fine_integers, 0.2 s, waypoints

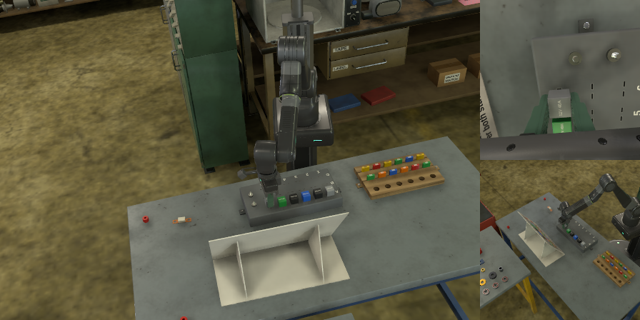R 636 -155 83, 0 0 -100, -97 -24 0, 27. Base. Camera 1976 -102 1406, -76 -8 -64, -2 100 -9
63614,-15531,8295,24720,-19344,22,2687,0,0,0

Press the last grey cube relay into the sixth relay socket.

63628,-15435,8315,24710,-19340,34,0,-15,-13,-1
